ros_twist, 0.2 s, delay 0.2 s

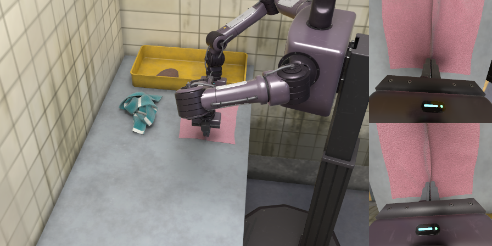R 454 -162 18, -7 25 -97, 97 25 0, 2. L 406 30 19, 6 -25 -97, -97 -24 0, 2. Base. Camera -78 1394 1266, 30 -71 -64, -92 -39 0

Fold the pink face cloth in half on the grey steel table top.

right_twist: {linear: {x: 0.150, y: 0.040, z: 0.123}, angular: {x: 0.00, y: 0.00, z: 0.00}}
right_gripper: {position: 0.002}
left_twist: {linear: {x: 0.149, y: 0.038, z: 0.126}, angular: {x: 0.03, y: 0.01, z: -0.01}}
left_gripper: {position: 0.000}
cmd_vel: {linear: {x: 0.000, y: 0.000}, angular: {z: 0.00}}
